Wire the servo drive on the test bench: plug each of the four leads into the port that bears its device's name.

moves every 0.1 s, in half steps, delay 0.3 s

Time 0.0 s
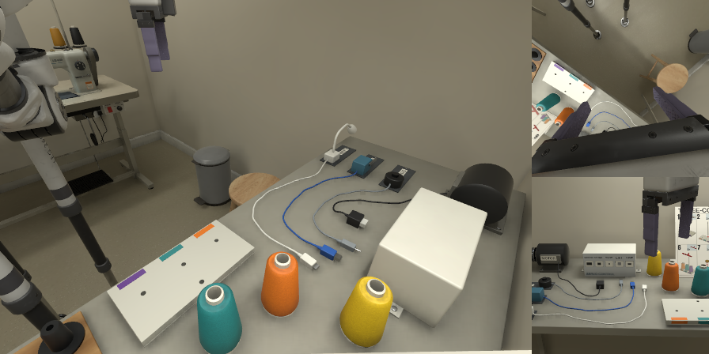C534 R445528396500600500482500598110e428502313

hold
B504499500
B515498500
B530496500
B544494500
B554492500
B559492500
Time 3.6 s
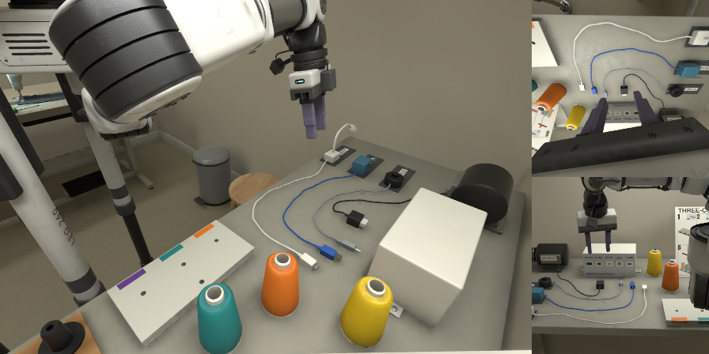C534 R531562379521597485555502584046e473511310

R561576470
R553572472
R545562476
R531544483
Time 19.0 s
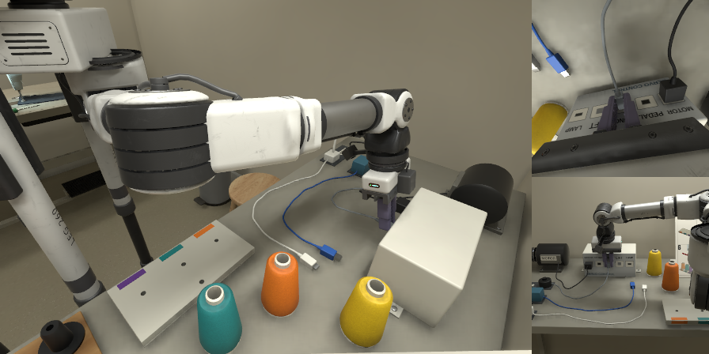C534 R563593346519596481568501573013e477528306

hold
R504504496
hold
hold
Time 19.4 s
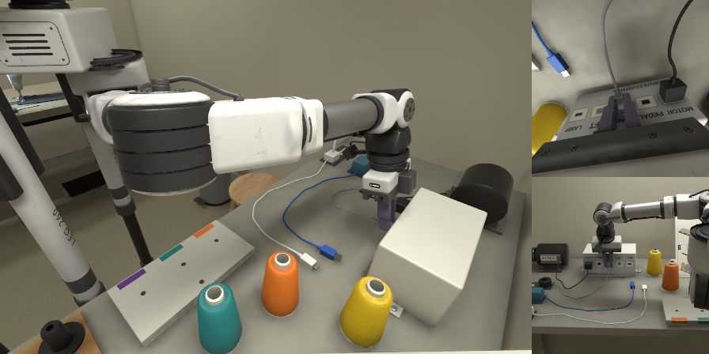C534 R563593346519596482568500573013e477528306

R500504498
R498504502
hold
hold
R500500500500500500500
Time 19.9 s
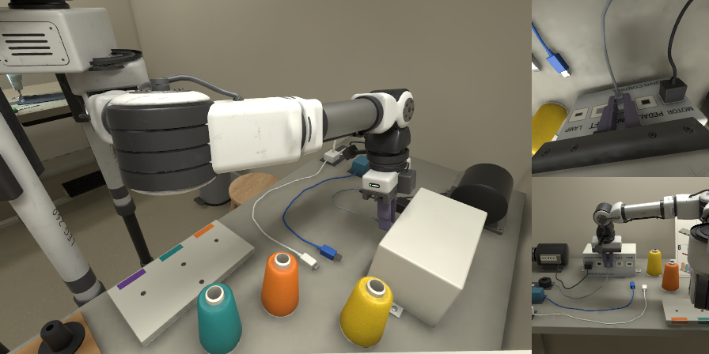C534 R563593346520596481568500573013e477528306

hold
hold
hold
R500500500500500500510
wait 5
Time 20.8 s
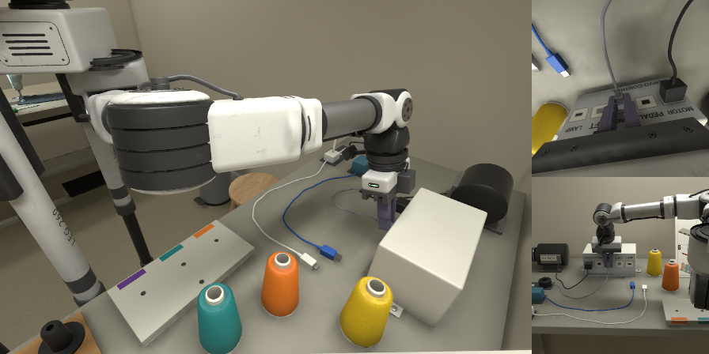C534 R563593346520596481568501573023e477527306

R498496502
R494488506502500502500
R488478506502498504511
R474464505502496504500
R454460500500496502500
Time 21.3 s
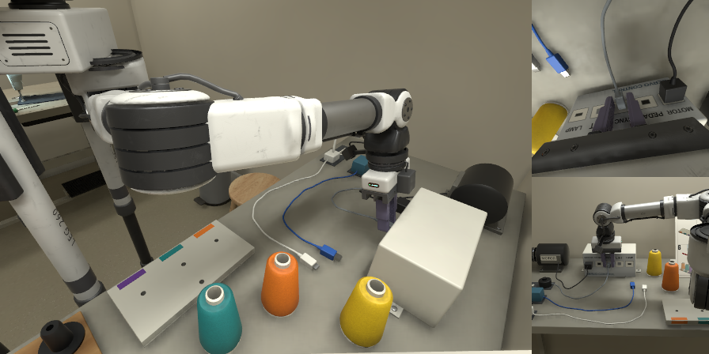C534 R562592346520596481568501573023e477527306

R426476493500494500500
R405494486500492500500
R397502484500492498500
R403508486500492498500
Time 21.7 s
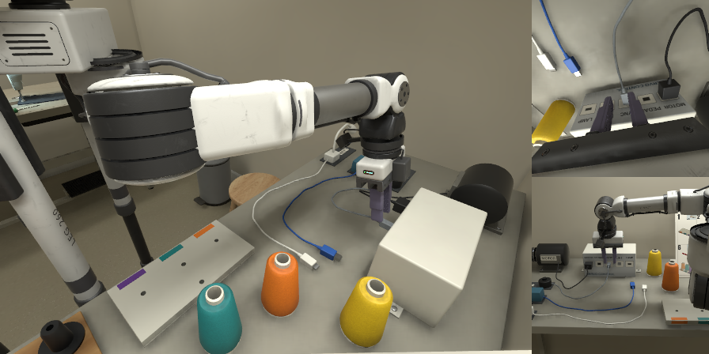C534 R555585347519597482566501575034e469522303

R423522485500494500500
R449530486500496500500
R478530491
R494524496
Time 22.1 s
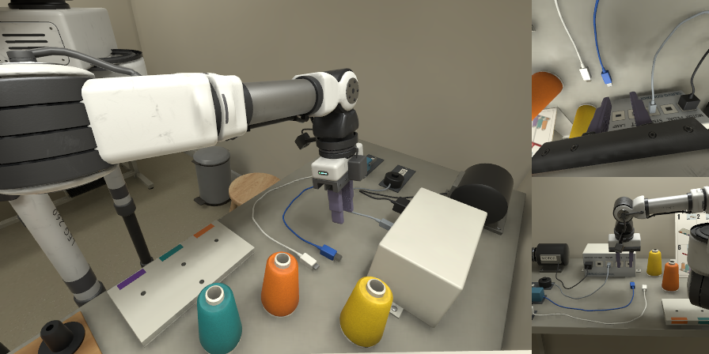C534 R534587344521596483561501579034e452522295

hold
hold
R500500500
hold
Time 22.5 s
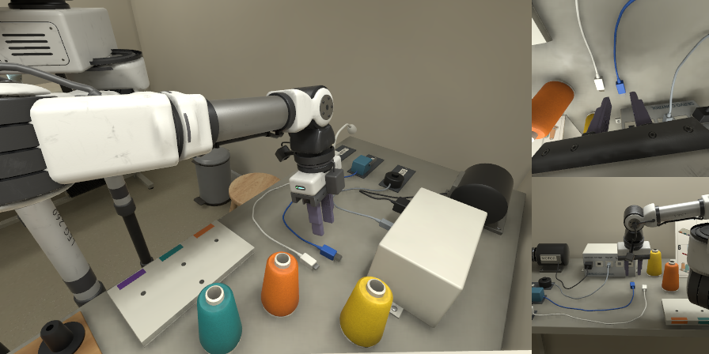C534 R530592342521596483561501580034e449524294

R502504498
R504512498
R506526496
R510544492498500498500
R514554489498502496500
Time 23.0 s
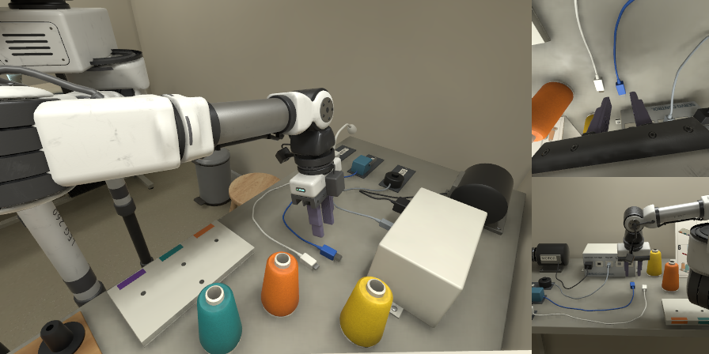C534 R530593342521596483561501580034e450524294

R514552489
R510540492e506526496
R506524496e506524498
R504512498e502512498
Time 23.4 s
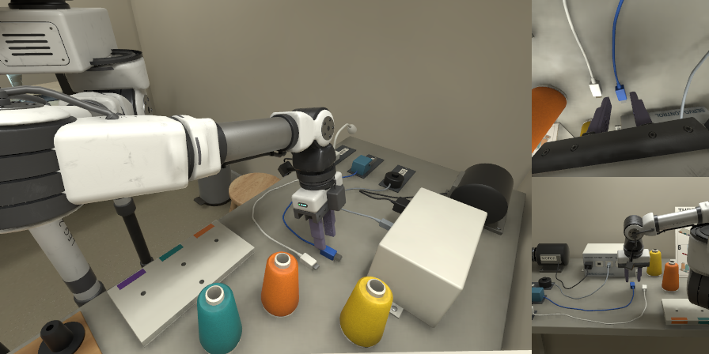C534 R532602340522596482561500579034e452529293

R500506500
R500502500
hold
R500500500500500500466
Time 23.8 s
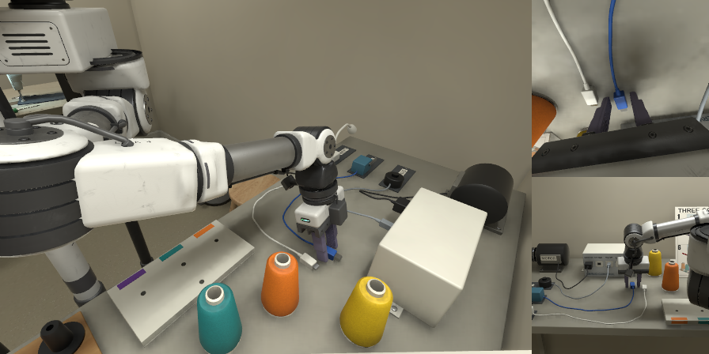C534 R533607339523596482561500579034e452532293

hold
hold
hold
hold
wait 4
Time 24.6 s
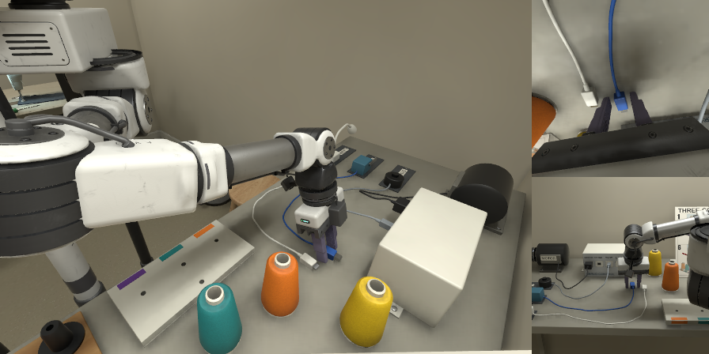C534 R533607339523596482561500579028e453532293

hold
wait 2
R500488500
R500474500
R500452500
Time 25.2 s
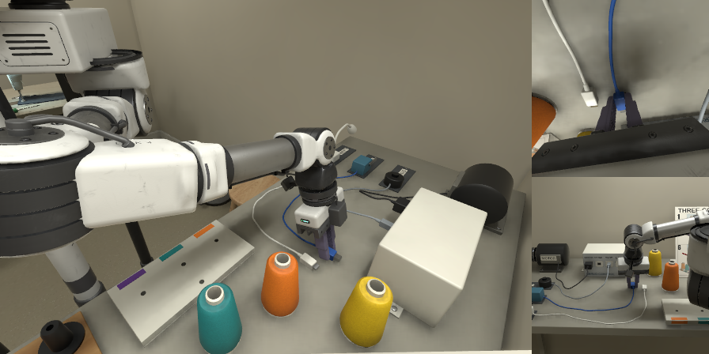C534 R533607339523596482561500579017e453532293

R502434500
R514422509500502500500
R533424523500504500500
R558452540500506500500
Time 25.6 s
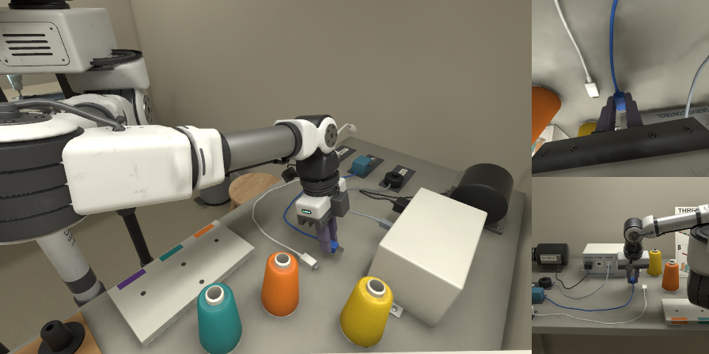C534 R533598339523596482561500579017e451527294

R578484553500506500500
R586500561500508500500
R586504561500508500500
R578510553500506500500
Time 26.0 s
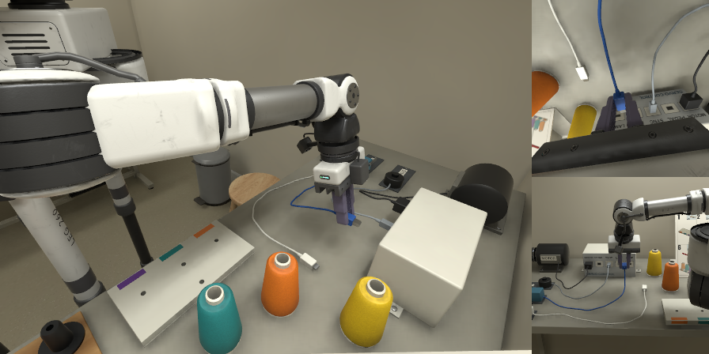C534 R545587347522596481564500577017e463522300

R568520541500506498500
R549530518
R528534497
R516522487
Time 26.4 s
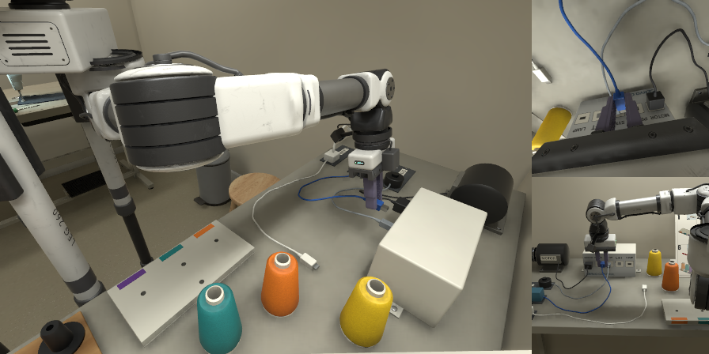C534 R563590359521596480569500573017e482524311

R510508490
R506500494
hold
hold
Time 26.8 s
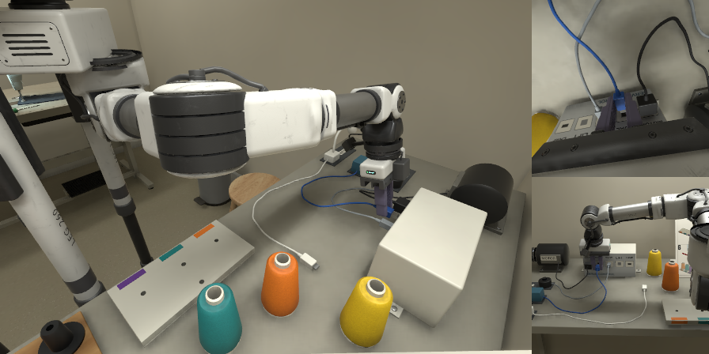C534 R566594357521596480569500573017e484527312

hold
R502500500
R504500498
R504500496
R504500496
R506500494
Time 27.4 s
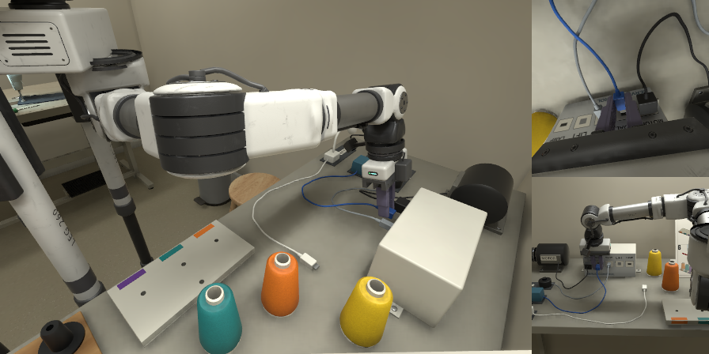C534 R567594357521596480569500573017e484527312

R508500494
R510500494
R510500492
R512500490500500500500
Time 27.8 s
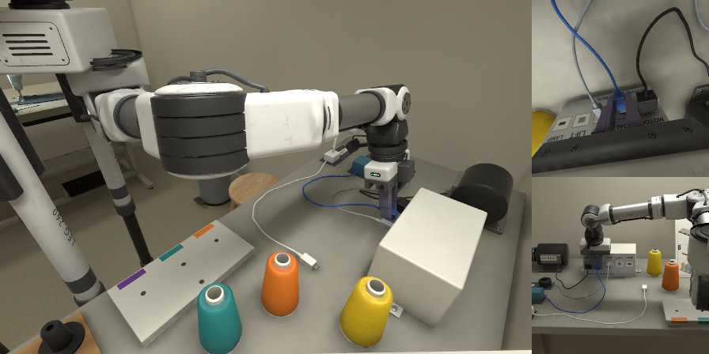C534 R568593355521596480569500573017e484527312

R514502487
R514502487
R515502485
R519502483
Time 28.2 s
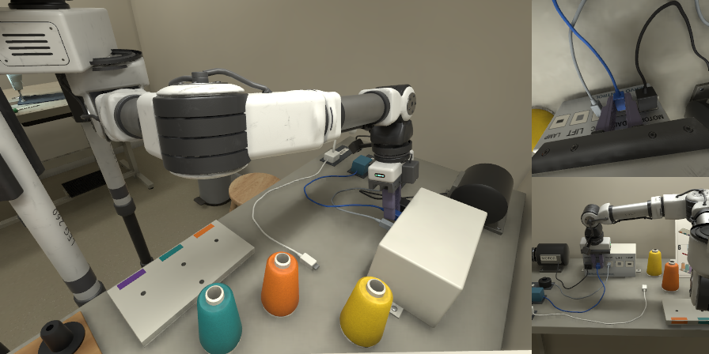C534 R569593355520596481569500573017e485528313

R521502481
R519502481
R523502479
R527502475
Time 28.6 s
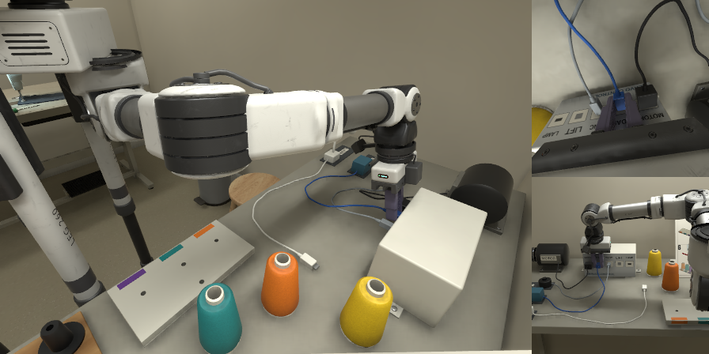C534 R570593354519596481568500573017e485528313

R502504498500500500500
R502502498498500496500
hold
hold
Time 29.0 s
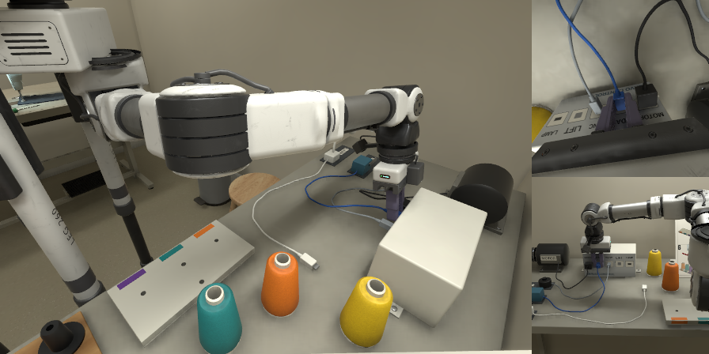C534 R570593354519597482568501573017e485528313

R504502494
R504502494500502500500
R504502496500502498500
R500502498498502496500
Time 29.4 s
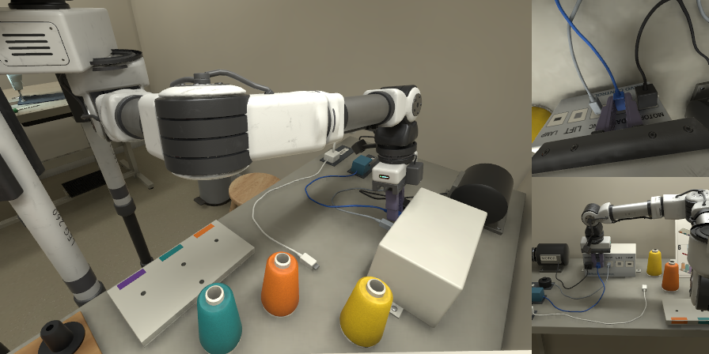C534 R570593354520596481568500573017e485528312

R498502500
hold
hold
R496500500500500502510
hold
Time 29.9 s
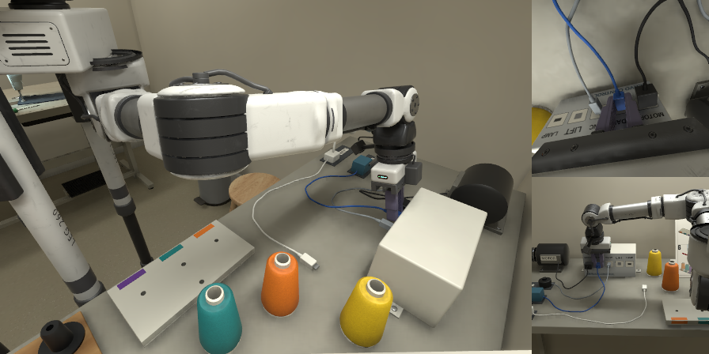C534 R570593354522596480569499573017e485528312

hold
hold
R500500500
hold
R500496502
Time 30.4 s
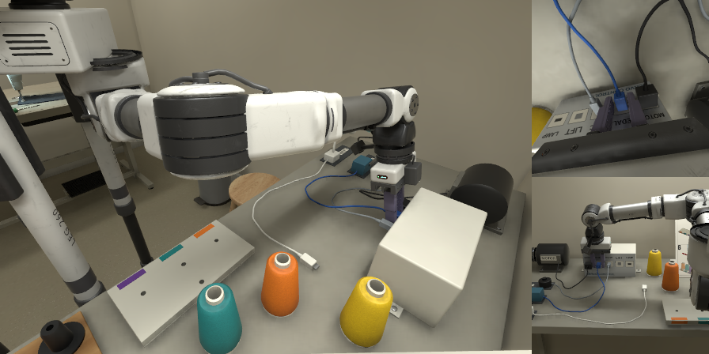C534 R569593354521596480568500573027e485528312

R496486504
R488470504500500500507
R478456503
R456458494500500498500
R427478479500502498500
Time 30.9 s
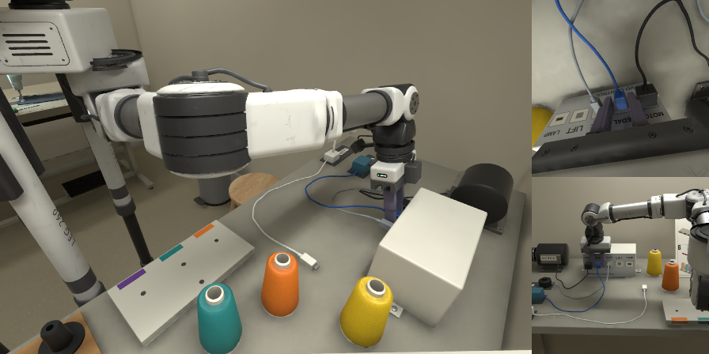C534 R569591354521596481569500573027e484526312

R407496470500504500500
R403502466
R403504466500502500500
R403504466500502500500
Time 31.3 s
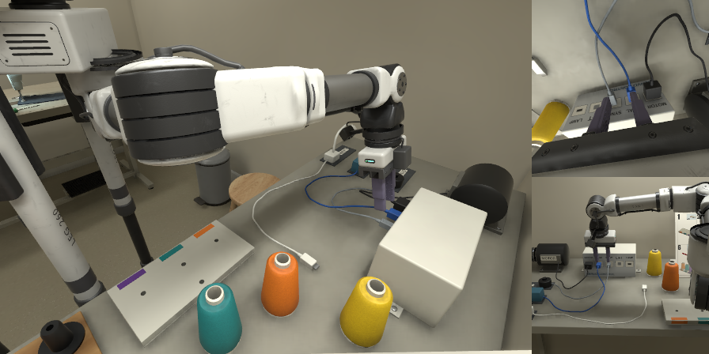C534 R557585352522596480569499572034e473521305

R401504466500504500500
R403502466
R415512467
R435526471498502502500
